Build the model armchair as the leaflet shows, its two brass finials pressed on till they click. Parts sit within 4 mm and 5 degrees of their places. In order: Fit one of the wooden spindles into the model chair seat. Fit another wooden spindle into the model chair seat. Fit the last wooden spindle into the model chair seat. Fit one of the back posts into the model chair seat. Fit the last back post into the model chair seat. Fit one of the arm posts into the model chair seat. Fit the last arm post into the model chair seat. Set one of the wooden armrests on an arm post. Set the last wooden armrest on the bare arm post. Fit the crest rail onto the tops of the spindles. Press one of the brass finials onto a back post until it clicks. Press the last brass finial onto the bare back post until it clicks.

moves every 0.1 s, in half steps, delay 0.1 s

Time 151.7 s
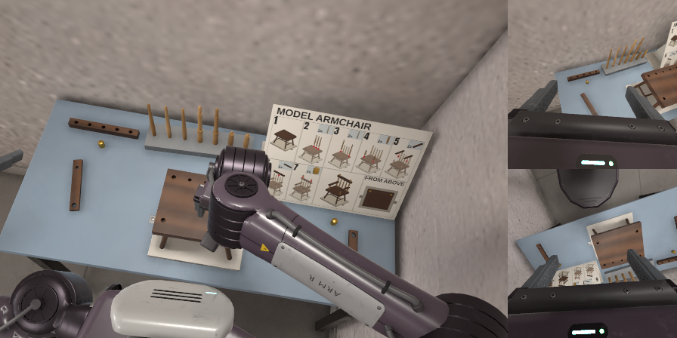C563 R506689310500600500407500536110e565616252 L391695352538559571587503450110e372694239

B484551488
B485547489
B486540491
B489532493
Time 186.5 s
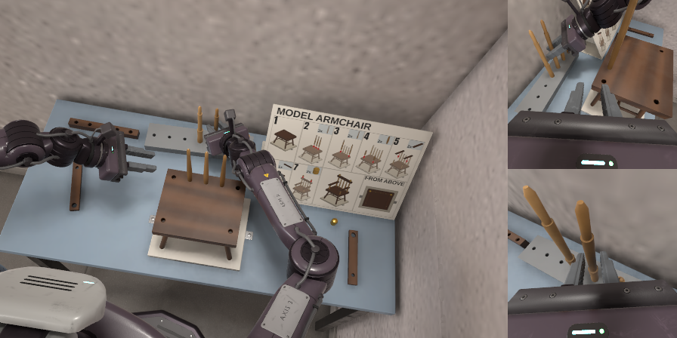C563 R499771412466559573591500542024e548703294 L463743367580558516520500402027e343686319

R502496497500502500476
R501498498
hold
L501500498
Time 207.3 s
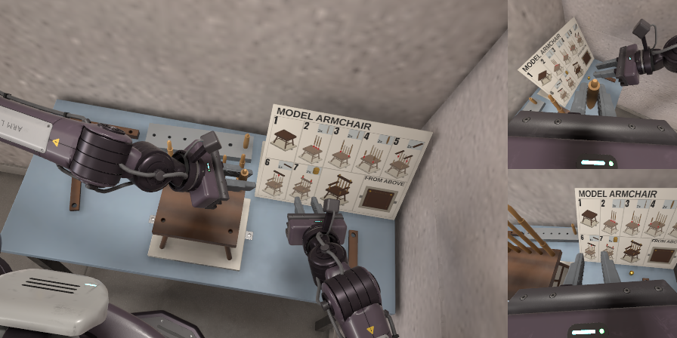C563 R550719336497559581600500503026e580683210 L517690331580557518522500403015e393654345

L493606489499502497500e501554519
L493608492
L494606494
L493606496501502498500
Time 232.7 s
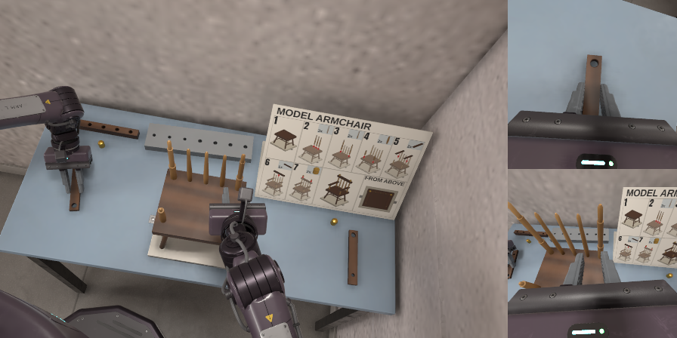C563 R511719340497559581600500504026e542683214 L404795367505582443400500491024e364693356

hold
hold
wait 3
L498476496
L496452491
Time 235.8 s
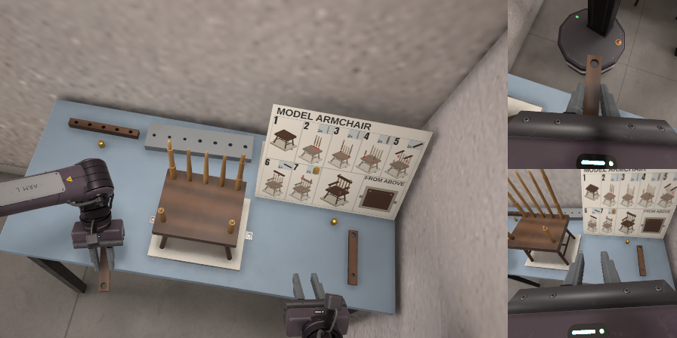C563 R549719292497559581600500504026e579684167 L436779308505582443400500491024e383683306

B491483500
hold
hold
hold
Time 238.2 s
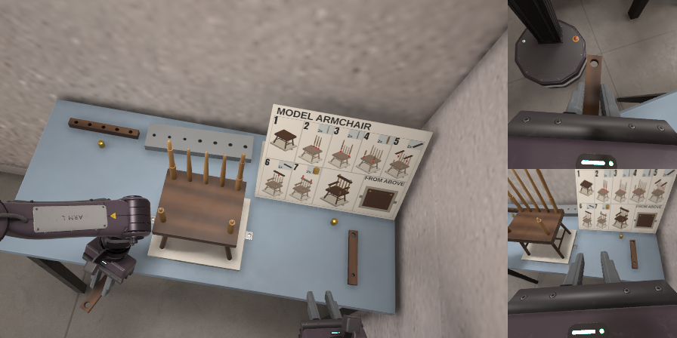C563 R554719285497559581600500504026e584684160 L434777296468582453417500556024e405674301

L495490493500536500500e542472494
L497488494500536500500e535482495
L498488496500536500500e531484494
L500486496500536500500e532482493
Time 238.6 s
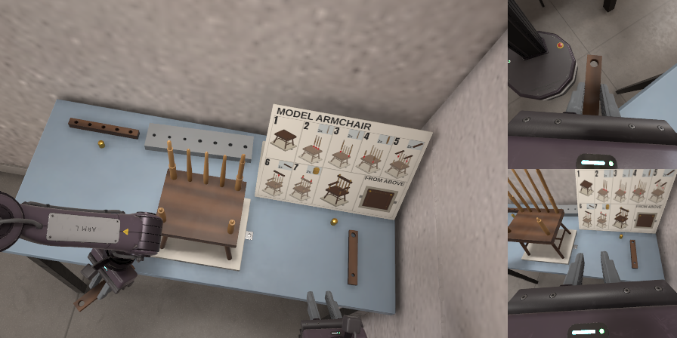C563 R554719285497559581600500504026e584684160 L433775295456582463436500577024e413667300

L502486497500538500500
L504484498500538500500
L504484500500536500500
L506482501500536500500
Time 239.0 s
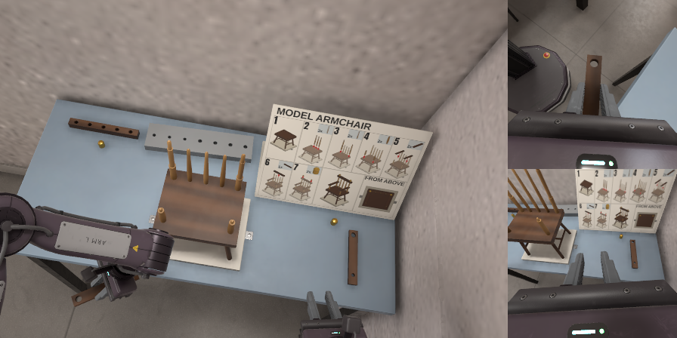C563 R554719285497559581600500504026e584684160 L434772294447582477460500592024e419663298

L507480504500536500500
L509480505500536500500
L510478506500536500500e533464478
L512476507500536500500e540454470
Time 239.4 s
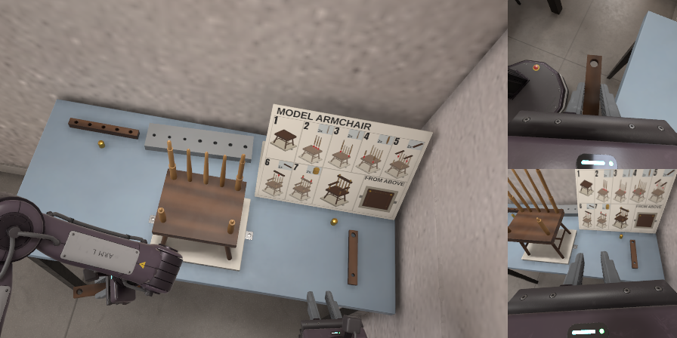C563 R554719285497559581600500504026e584684160 L436768295443582493487500599024e424658296

L513474510500536500500e529460473
L514474512499538497500e516470479
L513474514498536499500
L516472516500536500500
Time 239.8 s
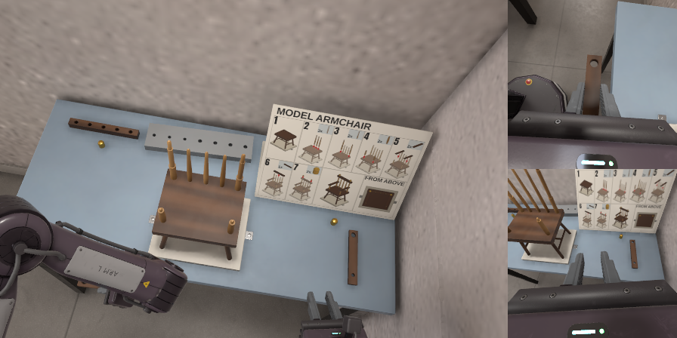C563 R554719285497559581600500504026e584684160 L439763298443582509516500599024e430649290

L518468517500536500500
L519466520500536500500
L518466522501536498500
L518464524501538498500
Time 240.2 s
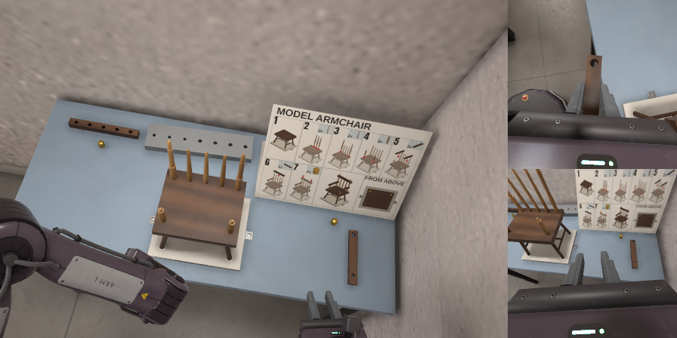C563 R554719285497559581600500504026e584684160 L443756302448582524542501591024e431643286

L520460530500538500500e493466475
L521458532500536500500e491466474
L521458532500536500500e481472480
L521456535501536498500e469480489
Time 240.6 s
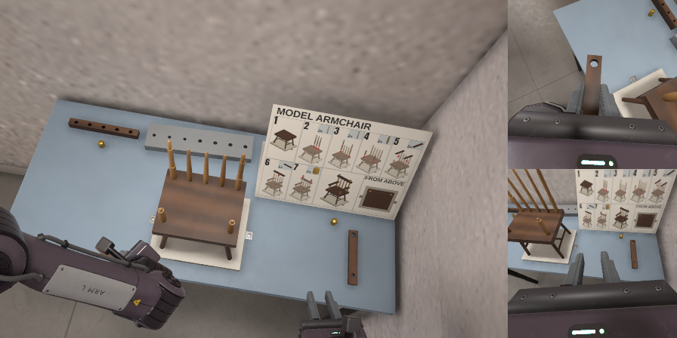C563 R554719285497559581600500504026e584684160 L448747308457582538566500575024e429636280

L521454540501536498500
L519450543502536501500
L521448544502536501500
L523446548501538498500
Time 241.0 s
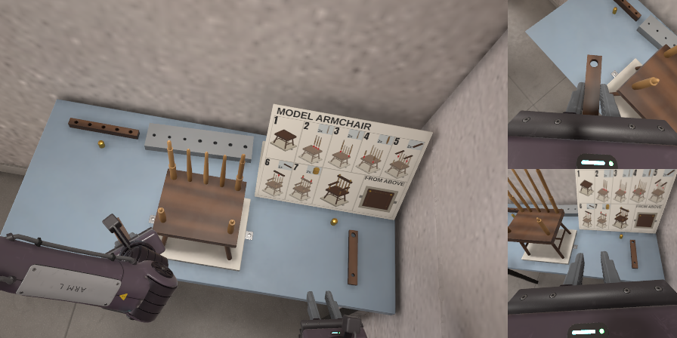C563 R554719285497559581600500504026e585684160 L453739316467582547582500557024e421630277

L523444552500538500500e445498503
L524442555500536500500e439512518
L521442560500536500500e443514516
L522438563500538500500e448512510
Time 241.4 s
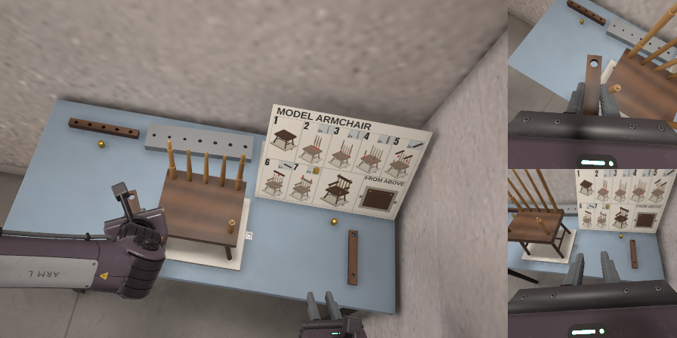C563 R554719285497559581600500504026e584684160 L459725329484582555596500528024e409629277

L523434566501538498500e451518514
L523434566501536498500e458524517
L519438564500534500500e468528521
L514450549502526501500e482520515
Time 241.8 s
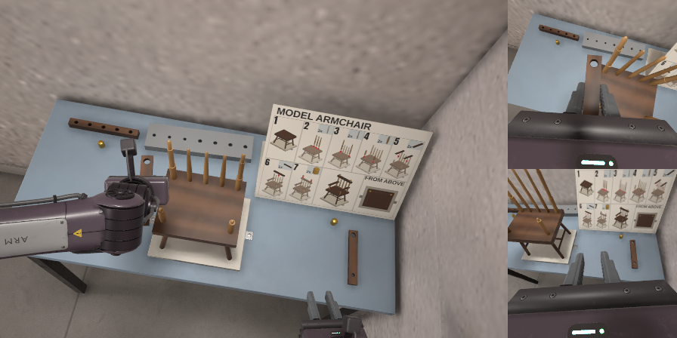C563 R554719285497559581600500504026e584684160 L465711343500582557600500501024e398632279

L508466534502518501500
L505482516501510498500
L501492503501504498500
hold
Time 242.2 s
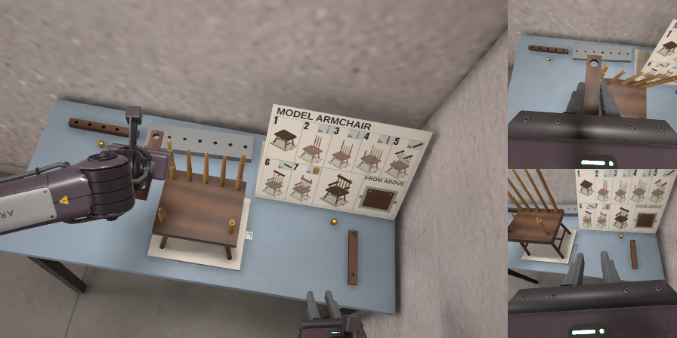C563 R554719285497559581600500504026e584684160 L467704352507582557599500486024e395635281

hold
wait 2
L498500499
L498502499
hold
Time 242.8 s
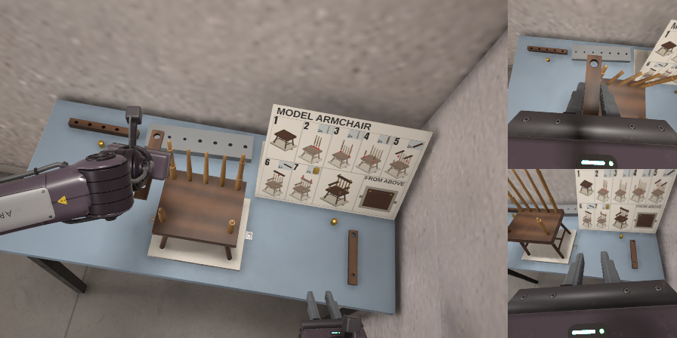C563 R554719285497559581600500504026e584684160 L467704352508582557599500485024e395635281

hold
hold
L515498497
L534502496499500502500
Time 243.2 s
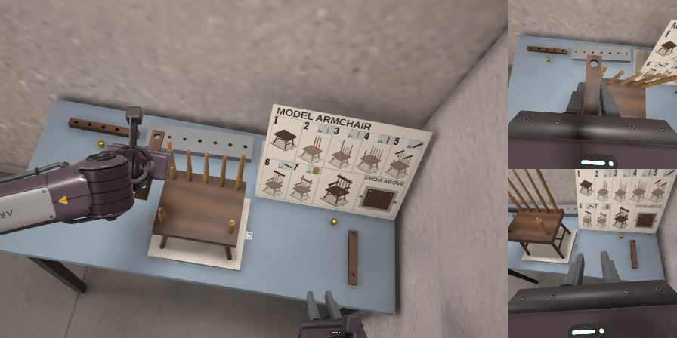C563 R554719285497559581600500504026e584684160 L467704352508582557599500485024e395635281

L529514498
L513526498
L501534498
L496536500
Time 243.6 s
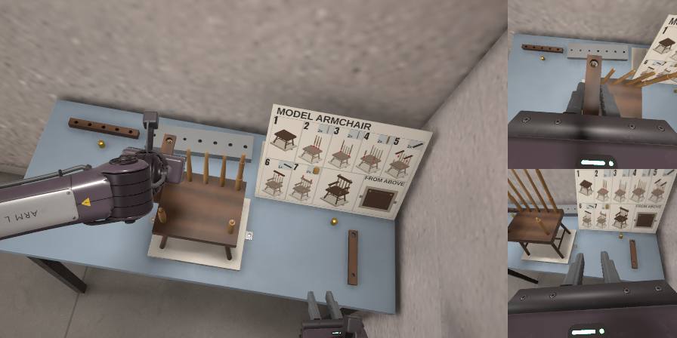C563 R554719285497559581600500504026e584684160 L474708352508582557599501485024e401636283

L495536497
L497538498e499530522
L498544499e497542530
L497554498e497544530
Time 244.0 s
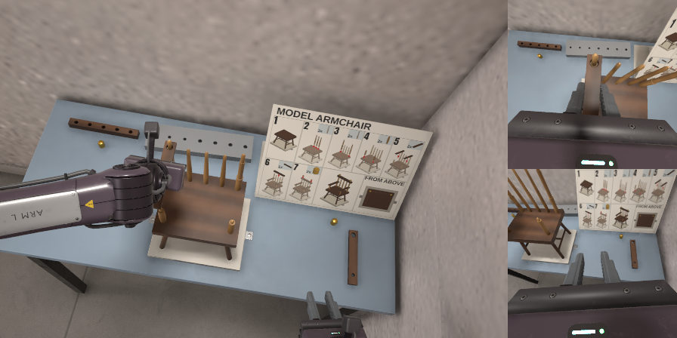C563 R554719285497559581600500504026e584684160 L473716352508582557599501486024e401640286

L497558501e502538524
L498556499e506530517
L498546496e506522513
L498536496e506516510
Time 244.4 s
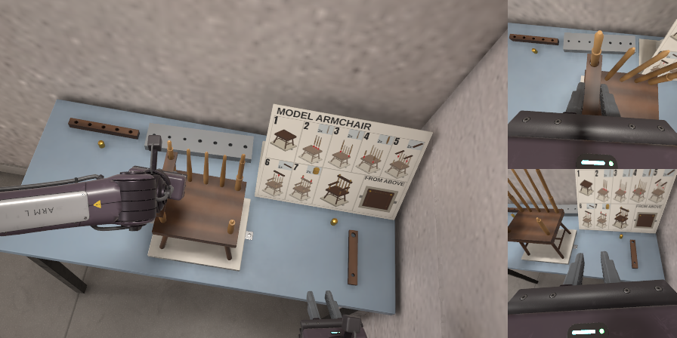C563 R554719285497559581600500504026e584684160 L473729352508582556599501486024e400648291

L497528498e505518512
L497524498e503520511
L498514499e502516508
Le502508504
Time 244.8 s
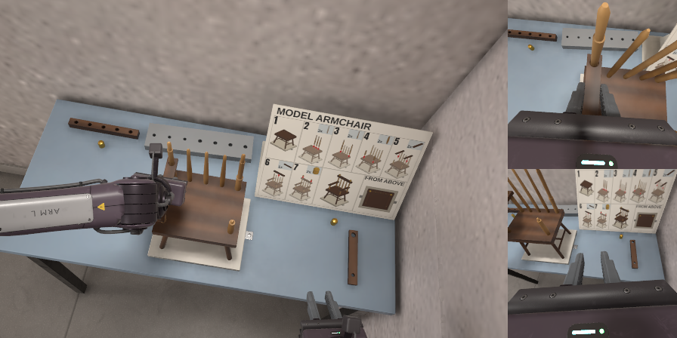C563 R554719285497559581600500504026e584684159 L473735351508582556599501485024e401652294

hold
hold
L497500501501500498514
hold
hold
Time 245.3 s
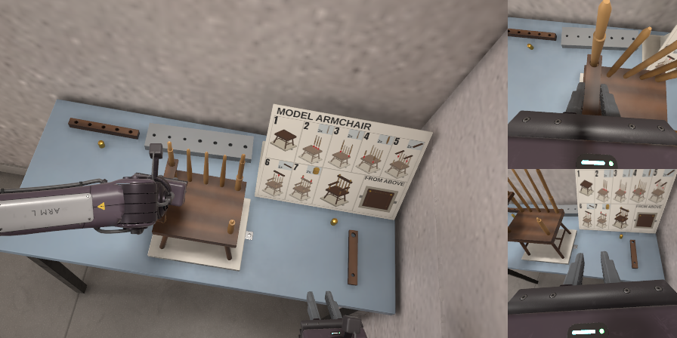C563 R554719285497559581600500504026e584684160 L473735351508582556599500485024e400652294

hold
hold
hold
R504506505 L498488496
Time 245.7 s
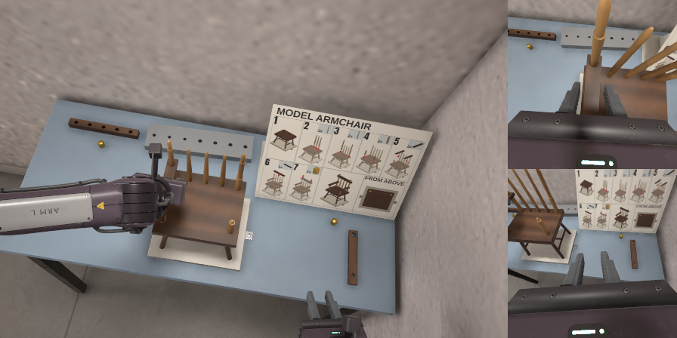C563 R554719285497559581600500504026e584684160 L473736352508582556599500485038e400653294

R516522516 L498470492
R531542527502502501500 L485456494
R544556536503504499500 L466452499
R549564544503504499500 L447464509
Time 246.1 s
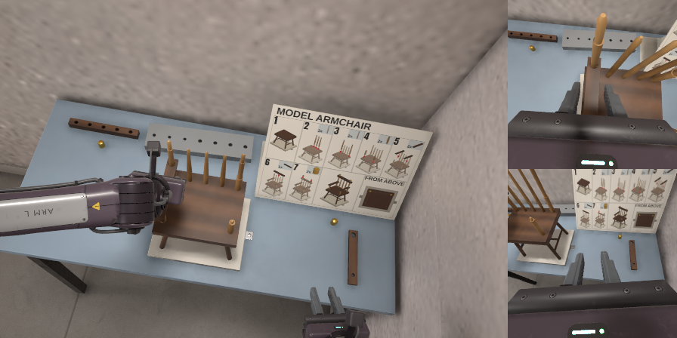C563 R558724289497559581600501503026e585684161 L472730351508582557599500485038e398650293

R549568548503504499500 L433490522
R548570550503504499523 L437508526
R546572549503504499500 L457510524e471522502
R547572547503506499500 L475506516e485520506
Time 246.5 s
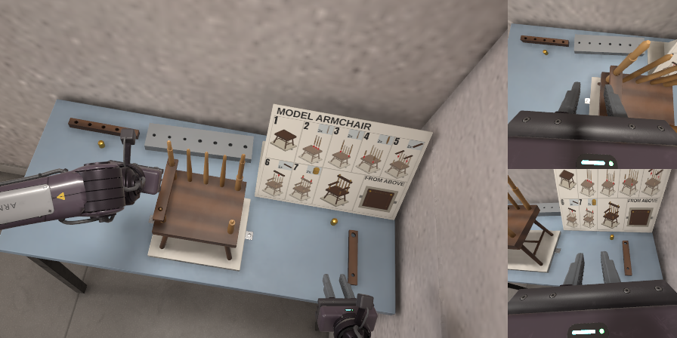C563 R569740299500557582600500500026e587687169 L460727355509582556599500485038e387651290

R550572546503506499500 L488502505e497512505
R548572546504506500500 Le503504502
R546572545504506500500
R546572545503506499500
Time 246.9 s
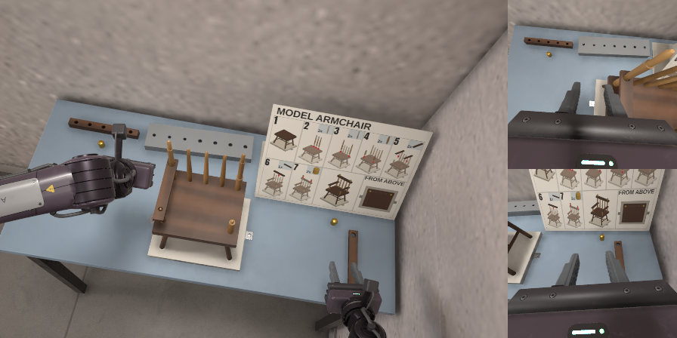C563 R580756310503556583600500496049e588691181 L457728357508582556599500485038e384654290

R547572543503506499500e490532570
R550572538504506500500e487534568
R551568531505508498500
R545558521504508500500
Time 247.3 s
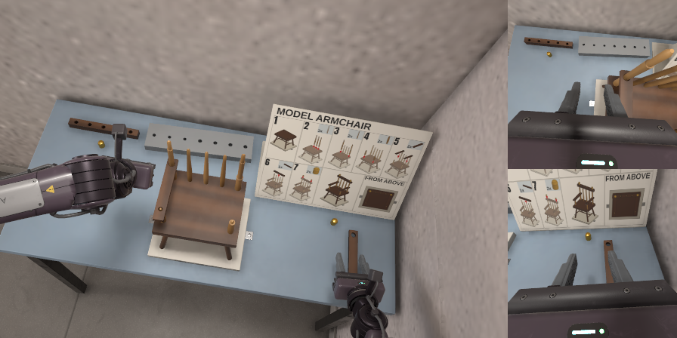C563 R591773320507554584600500492049e586698194 L457728357508582556599500485038e384654290

R536540514504506500500
R524522507
R509508500
hold
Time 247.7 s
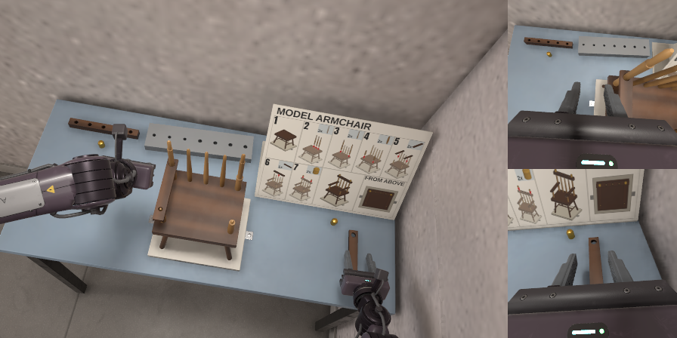C563 R599783323510552585599500488049e583705201 L457728357508582556599500485038e384654290

hold
hold
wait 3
R500510512
R502526524
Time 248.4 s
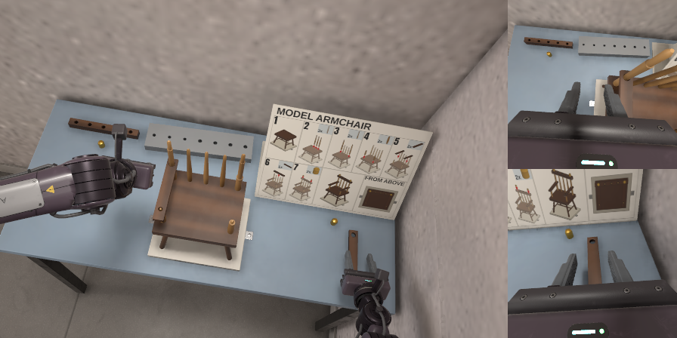C563 R600783323510552585599500488049e583705201 L457728357508582556599500485038e384654290

R500534528
R501534523
R502528517
R500522509
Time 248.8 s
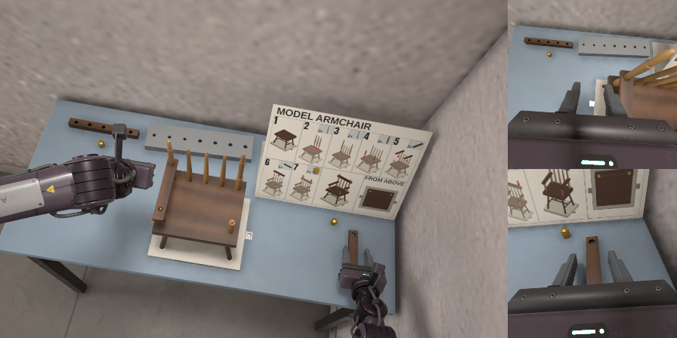C563 R600789329510552585599500488049e578710209 L457728357508582556599500485038e384654290

R500510504
hold
R499498497
R497498498500500500460
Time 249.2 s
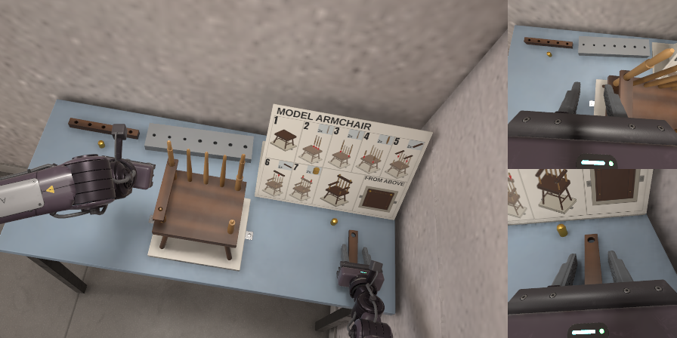C563 R601794331510552585599500488049e576713212 L457728357508582556599500485038e384654290

R498498499498500499460
R498498499500500500460
R498498499500500500460
R499498497500500500471
R498498499
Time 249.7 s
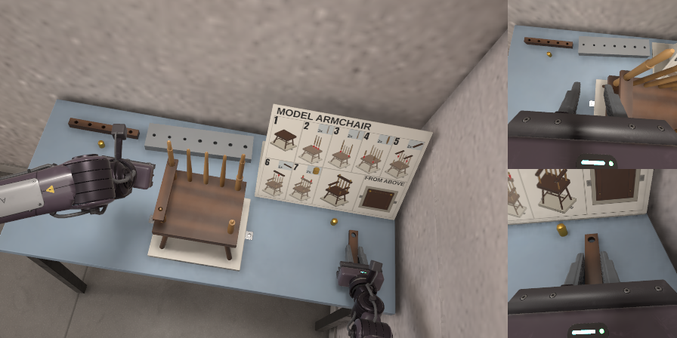C563 R601794331510552585599500488024e576713212 L457728357508582556599500485038e384654290

hold
hold
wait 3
R495476497
R488452498
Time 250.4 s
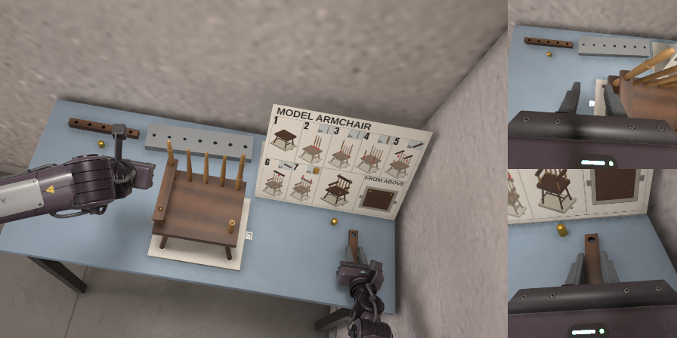C563 R601794331510552585599500488023e576713212 L457728357508582556599500485038e384654290

R474432501
R453424506
R438420508
R432420510
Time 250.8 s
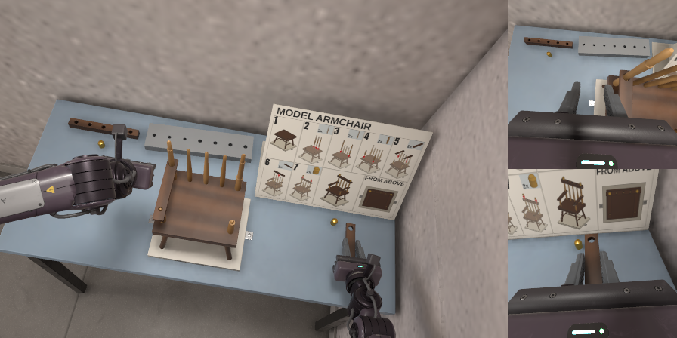C563 R593779332510552585599500488023e581705207 L457728357508582556599500485038e384654290

R431420512
R430422513500502500500e504466509
R429422512e501470514
R427424511
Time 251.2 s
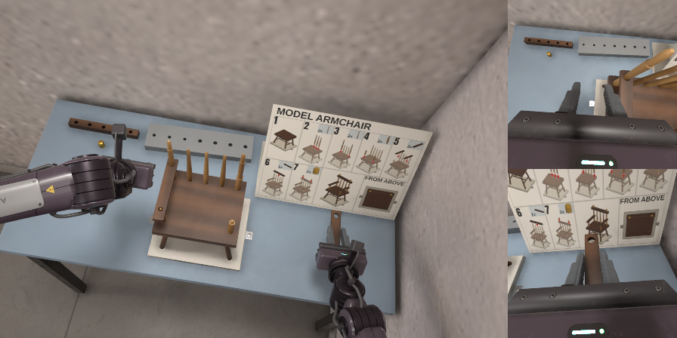C563 R578762335511552585599500487023e583698205 L457728357508582556599500485038e384654290

R429424512
R428424514 L499498497
R427426516
R425426515
